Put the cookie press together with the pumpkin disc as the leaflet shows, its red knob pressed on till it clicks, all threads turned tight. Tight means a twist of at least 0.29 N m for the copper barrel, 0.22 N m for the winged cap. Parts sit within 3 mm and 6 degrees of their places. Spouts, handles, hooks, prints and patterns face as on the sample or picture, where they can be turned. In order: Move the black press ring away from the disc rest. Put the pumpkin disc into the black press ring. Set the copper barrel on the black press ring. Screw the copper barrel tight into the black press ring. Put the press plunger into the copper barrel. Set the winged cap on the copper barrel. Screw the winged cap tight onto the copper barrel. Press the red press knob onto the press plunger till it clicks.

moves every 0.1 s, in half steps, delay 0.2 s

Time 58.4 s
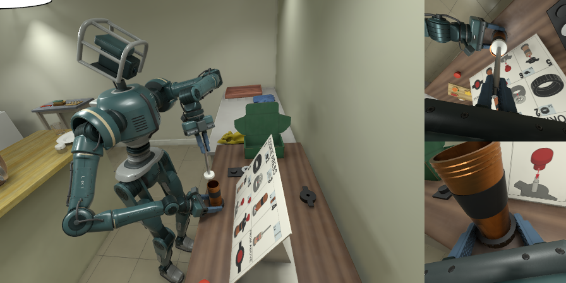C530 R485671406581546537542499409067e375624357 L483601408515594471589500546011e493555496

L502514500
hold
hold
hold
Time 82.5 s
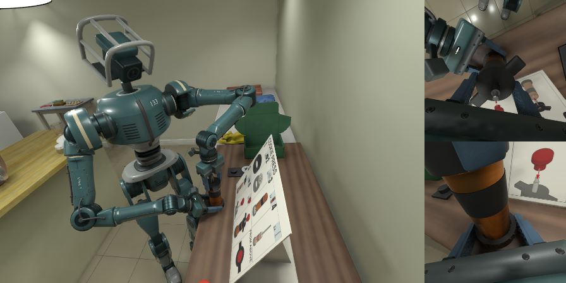C530 R485671407581546537542499409067e369635371 L486641406501600500584499554063e530570464

L497504502500612503500
L498504504500592503500
L500504503500568503514
L500504503501538504500e501498504
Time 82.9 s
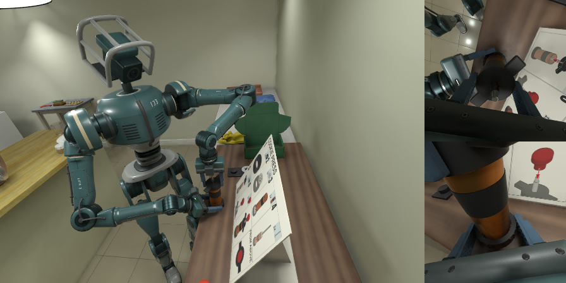C530 R485671407580546538542500409067e369635371 L486641405501600500599499484063e530570464

Re500496497
hold
R500500500
hold
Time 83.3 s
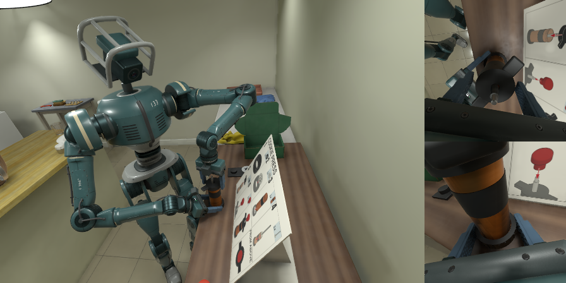C530 R485671407581545538542500409067e369635371 L486642406500600500589500454077e530569464

hold
L500482500
L500468500500496500500
L502468499500474500500
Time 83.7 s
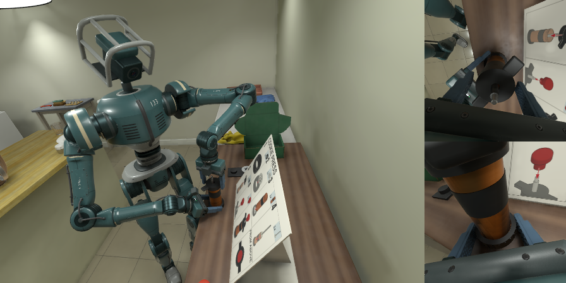C530 R485671407581545538542500409067e369634371 L486642406500600500589500454077e530569464

L500476497502448499500
L499486498502416499500
L499496498502392499500
L500502500500380500500e499498498
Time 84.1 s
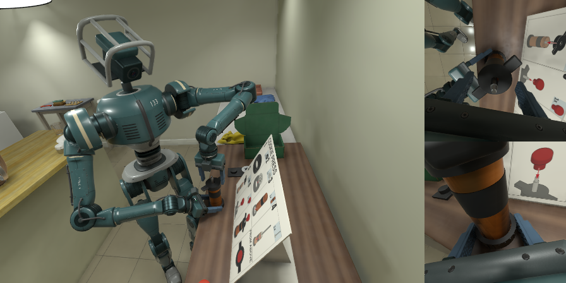C530 R485671407581545538542500409067e369634371 L486636406500600500596500472077e530566465

L500500500500378500500
L500500500502378499500
L500502500503378500500
L500500500500378500500e499498498
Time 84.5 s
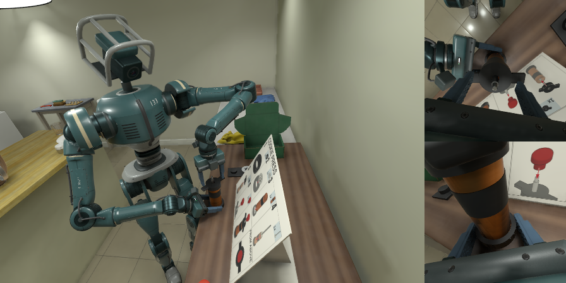C530 R485671407581545538542500409067e369634371 L486635405500600500585500552077e530566465

Re500504500 L500500500500378500500
L500500500500378500500
L500500500503378500500e500500500
L500498500503378500500
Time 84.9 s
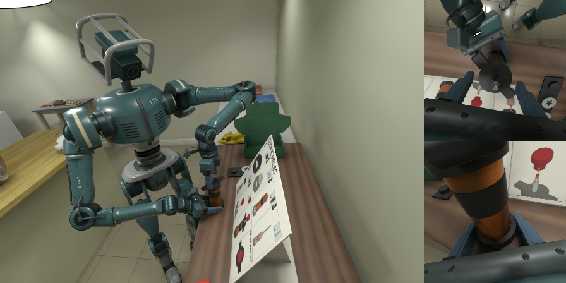C530 R485671407581545538542500409067e369633371 L486635405500600500513500599077e530566465

L500500500502378499500
L500500500500378500500e499498498
Re500500500 L500500500500378500500
L500502500502378499500
